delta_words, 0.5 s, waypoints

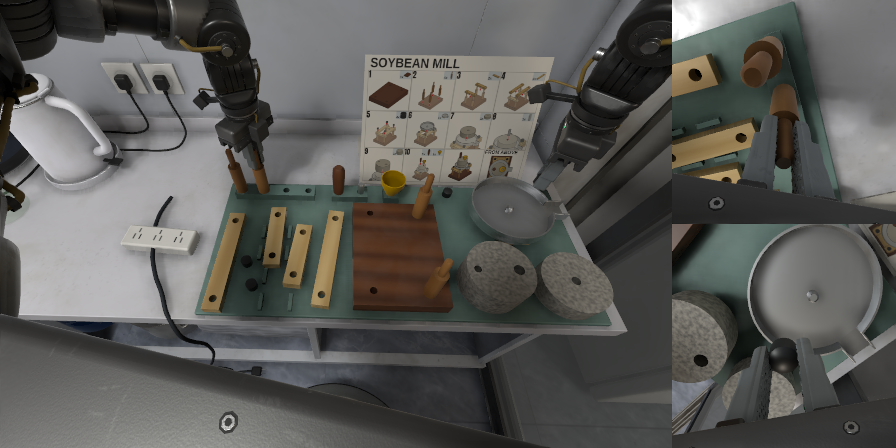R 385 418 397, -1 100 0, 53 0 85, 22. L -179 483 512, 0 100 0, 52 0 86, 13. Base. Head 12 55. Camera 1379, 0 82 57, 100 0 0

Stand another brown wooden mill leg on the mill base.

R right 0 close 22 L right 62 up 54 near 19 close 13 B500500500
